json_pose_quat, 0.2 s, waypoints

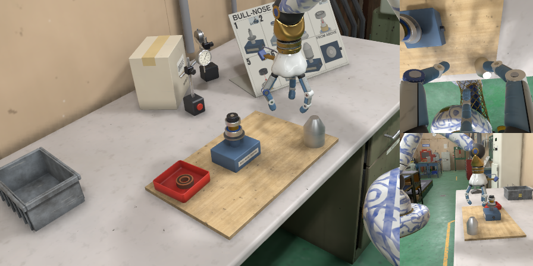R 452 -203 158, 1 0 -100, -82 -57 -1, 72, tips 0 -44 146, 38 22 147, -38 22 147. Base. Camera 190 803 736, 40 -75 -53, -91 -40 -12
{"arm": {"position": [0.452, -0.203, 0.158], "rotation": [0.005, -0.887, 0.462, -0.004], "gripper": 0.072, "thumb": [0.000, -0.044, 0.146], "index": [0.038, 0.022, 0.147], "middle": [-0.038, 0.022, 0.147]}, "base": [0.000, 0.000, 0.000]}

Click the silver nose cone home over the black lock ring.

{"arm": {"position": [0.417, -0.226, 0.141], "rotation": [0.005, -0.917, 0.399, -0.004], "thumb": [0.000, -0.044, 0.147], "index": [0.039, 0.022, 0.147]}}
